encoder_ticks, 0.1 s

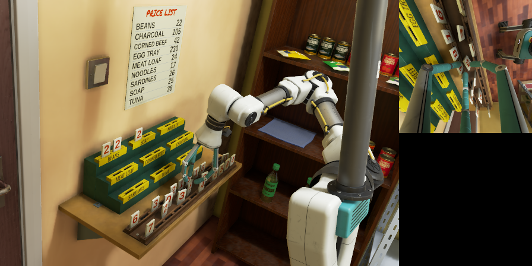R joints 127 44 -101 135 96 -78 -54, 525 -77 69, 17 8 -98, -80 60 -9, 25, tips 0 -19 199, 17 9 200, -16 9 199. Torso joints 179. Base. Camera -80 733 711, 54 -72 -43, -74 -65 17
3493,2553,901,3587,3139,1161,1437,25,0,-19,199,17,9,200,-16,9,199,179,0,0,2048

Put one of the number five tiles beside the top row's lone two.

3471,2553,888,3590,3108,1172,1437,16,0,-14,199,12,6,200,-13,7,199,178,0,0,2048
